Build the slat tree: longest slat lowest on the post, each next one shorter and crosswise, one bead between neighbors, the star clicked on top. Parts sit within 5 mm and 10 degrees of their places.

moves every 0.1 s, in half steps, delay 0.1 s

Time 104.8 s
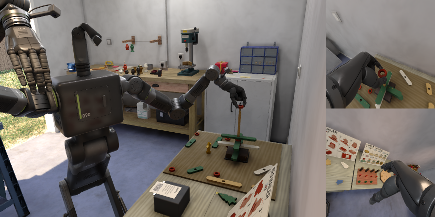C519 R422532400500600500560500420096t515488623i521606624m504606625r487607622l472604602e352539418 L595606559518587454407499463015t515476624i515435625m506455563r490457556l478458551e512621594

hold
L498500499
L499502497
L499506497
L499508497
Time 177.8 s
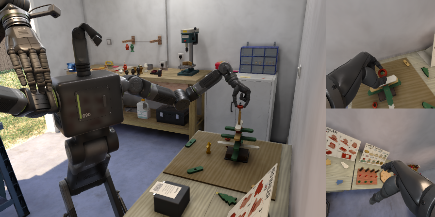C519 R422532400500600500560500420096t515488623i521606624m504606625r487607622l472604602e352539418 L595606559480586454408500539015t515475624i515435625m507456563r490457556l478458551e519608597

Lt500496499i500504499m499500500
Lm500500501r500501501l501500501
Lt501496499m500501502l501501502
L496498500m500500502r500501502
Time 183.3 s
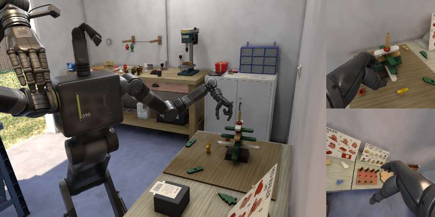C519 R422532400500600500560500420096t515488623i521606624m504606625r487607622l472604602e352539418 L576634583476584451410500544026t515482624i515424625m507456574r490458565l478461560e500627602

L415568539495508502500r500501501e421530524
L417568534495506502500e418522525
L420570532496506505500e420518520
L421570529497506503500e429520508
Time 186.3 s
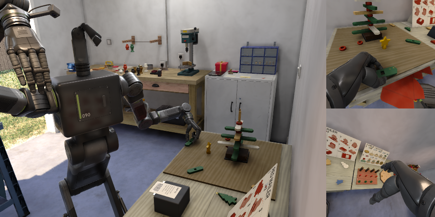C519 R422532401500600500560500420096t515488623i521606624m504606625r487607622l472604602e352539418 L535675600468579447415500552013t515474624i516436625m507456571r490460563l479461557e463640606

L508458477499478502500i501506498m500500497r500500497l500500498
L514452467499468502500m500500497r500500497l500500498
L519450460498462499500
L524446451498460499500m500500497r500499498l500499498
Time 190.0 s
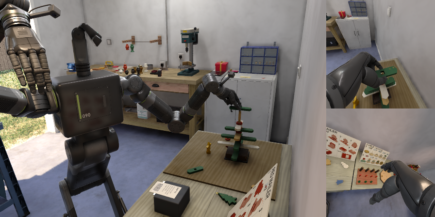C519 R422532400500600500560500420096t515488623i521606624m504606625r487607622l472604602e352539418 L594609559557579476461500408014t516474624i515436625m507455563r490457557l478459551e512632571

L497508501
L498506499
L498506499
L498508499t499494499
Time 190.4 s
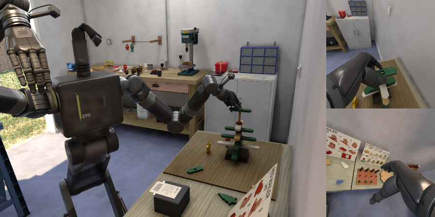C519 R422532400500600500560500420096t515488623i521606624m504606625r487607622l472604602e352539419 L594611559557579476461500408014t516474624i515436625m507455563r490457557l478459551e511633572

L498508499
L498504499
hold
hold
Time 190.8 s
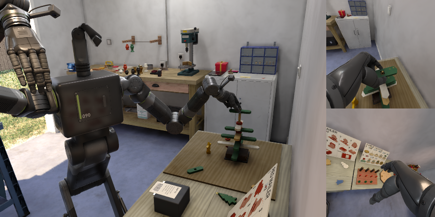C519 R422532400500600500560500420096t515488623i521606624m504606625r487607622l472604602e352539418 L594613559557579476461500408014t514474624i515435626m507455563r490457557l478459551e510634572

L498510499
L498522499
L498538499
L498546499
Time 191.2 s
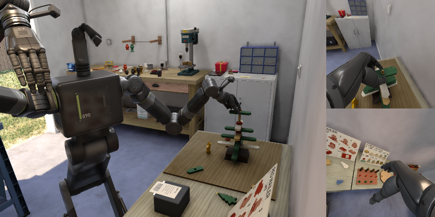C519 R422532400500600500560500420096t515488623i521606624m504606625r487607622l472604602e352539419 L594615559557579476461500408014t514474624i515435626m507455563r490457557l478459551e508635572

L498548499
L498538499e476516508
L498526499
L498514499
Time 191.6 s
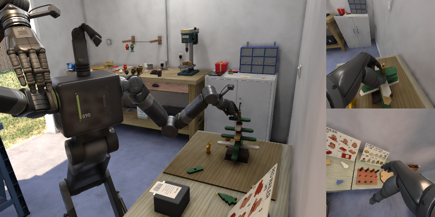C519 R422532400500600500560500420096t515488623i521606624m504606625r487607622l472604602e352539418 L594624559557579476461500408014t514474624i515435626m507455563r490457557l478459551e503639573

L498506499
hold
Lt501492498i501508498
Lt501490498i501510497r500500499
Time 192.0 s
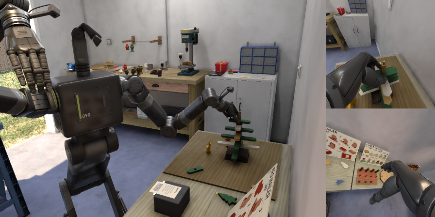C519 R422532400500600500560500420096t515488623i521606624m504606625r487607622l472604602e352539418 L594626559557579476461500408014t515474624i515436626m507455563r490457557l478459551e502640573

Lt501489497i502512496
Lt500493498i501508498
L498498499t500499500i500501500r500500501
L498496499t500501500i500499500
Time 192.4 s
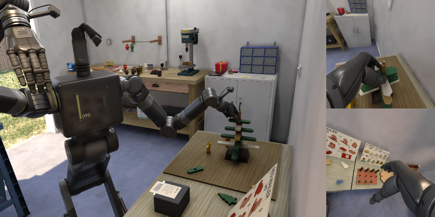C519 R422532400500600500560500420096t515488623i521606624m504606625r487607622l472604602e352539418 L594626559557579476461500408014t515474624i515436625m507455563r490457556l478459551e502640573

Lt500502500i500498500
L500496500t500502500i500498500
L498492499t500503500i500497500
L493486502t500507500i500491500m500501503r500500502l500501501
L486478503t500508500i500490500m500501507r500502503l501503503
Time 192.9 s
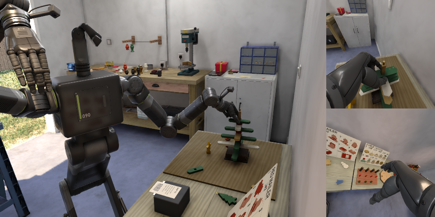C519 R422532400500600500560500420096t515488623i521606624m504606625r487607622l472604602e352539418 L593626559557579476461500408018t515477624i515433625m507455563r490457557l478459551e502640573

L479476510500504500500t500506500i500492500m500502507r500501503l500502505
L472474513500510500500m499500506r500503504
L465480519501516503500m499500504r500502504l500500503
L462488522502524505500m500500503
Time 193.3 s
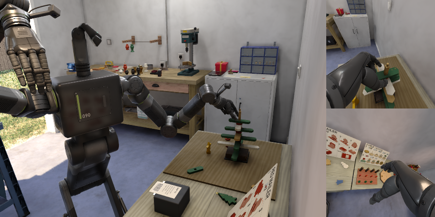C519 R422532400500600500560500420096t515488623i521606624m504606625r487607622l472604602e352539418 L590622560556579474458500409029t515484624i515423626m507457571r490459561l478461556e501640575

L462498527504530506500m500500502r500500502l501500502
L469510531504534506500r500500502e463508544
L477526534504536506500l500500502e454510545
L484542539502536505500r500499501e447512540
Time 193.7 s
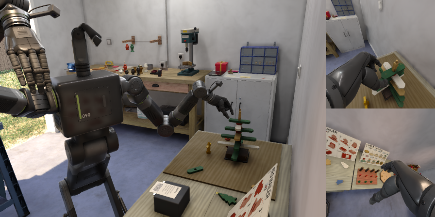C519 R422532400500600500560500420096t515488623i521606624m504606625r487607622l472604602e352539418 L582621565547582466441501420030t515484624i515423626m506457574r490461564l479461558e496641582

L491556541503536503500r500499501l500500501
L501570543503536503500
L508580541505532504500
L513588539506528502500
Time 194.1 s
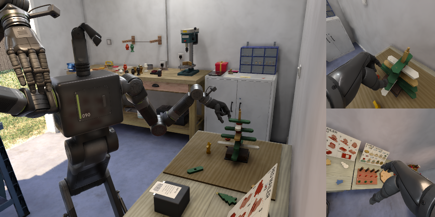C519 R422532400500600500560500420096t515488623i521606624m504606625r487607622l472604602e352539418 L580633574534584457422500438030t515484624i515423626m506456574r490460566l479461559e484644589

L517594536504526501500
L522594532504522501500
L524590528504518501500
L524584522504514501500
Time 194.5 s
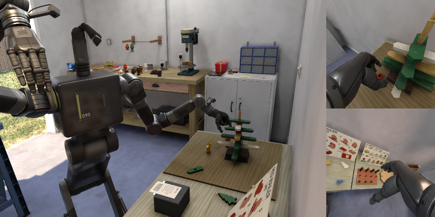C519 R422532401500600500560500420096t515488623i521606624m504606625r487607622l472604602e352539418 L583652581524586454411500454030t515484624i515423626m506456574r490460566l479461559e478644594

L523576519502510501500
L520560514503506499500
L514542509
L506520502
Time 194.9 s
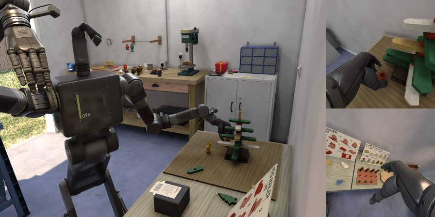C519 R422532401500600500560500420096t515488623i521606624m504606625r487607622l472604602e352539418 L588668586519586453408500462030t515484624i515423626m506456574r490460566l479461559e479643595

L501504498500500500500
hold
hold
L498510499t500496500i500505500
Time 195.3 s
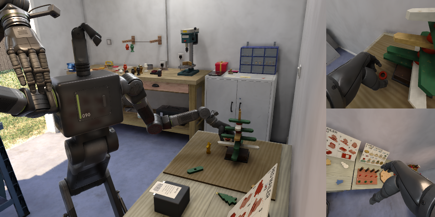C519 R422532400500600500560500420096t515488623i521606624m504606625r487607622l472604602e352539418 L589671586519586454407500462030t515484624i515423626m506456574r490460566l479461559e479643594

L499522497t500495500
L499526497i500505500
L501518498t500496500i500505500
L501512498t500496500i500505500
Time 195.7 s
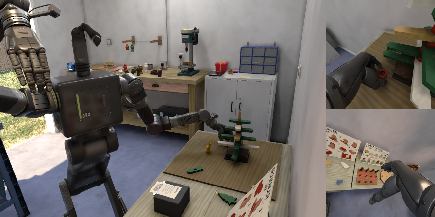C519 R422532401500600500560500420096t515488623i521606624m504606625r487607622l472604602e352539418 L588676586519587454407500462023t515480624i515427626m506456574r490460566l479461559e479644594

L501506498i500505500
Lt500496500i500506500
Lt500496500i500506500
Li500506500
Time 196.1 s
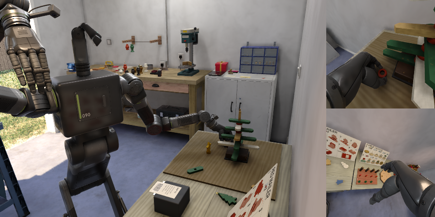C519 R422532400500600500560500420096t515488623i521606624m504606625r487607622l472604602e352539418 L589677586519586454408500462017t515477624i515433626m506457574r490460566l479461559e479644593

Lt500498500i500504499
L498494499t500493498i501508497m500500498r500500498l500500499
L498488499t501487497i502512496m500500497r500500497l501500497
L499478497i502512496m500500497
L501466498t501486497i501512497m500500497r500500497
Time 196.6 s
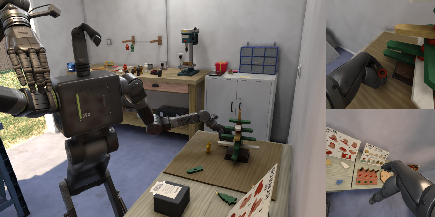C519 R422532401500600500560500420096t515488623i521606624m504606625r487607622l472604602e352539418 L588676586519587454408500462015t515476624i516436625m506456572r490460564l479461558e479644593

L500452496502494501500m500500497r500500497l501500497
L499440491506490502500m500500497
L500428483508486503500m500500497r500500497
L501418479507488505500i502513496m500500497r499500497l500500498
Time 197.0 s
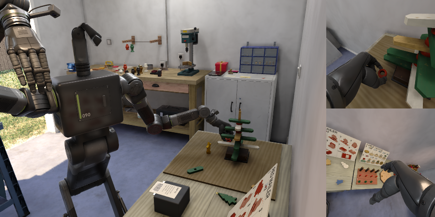C519 R422532401500600500560500420096t515488623i521606624m504606625r487607622l472604602e352539418 L589667586520587456409500459015t515475624i515435625m506456569r491460561l480461555e480643594

L505412476507492505500
L507406475507496505500m500500497r499499498l500499498
L510400474506502502500
L509398476504510501500e554460522
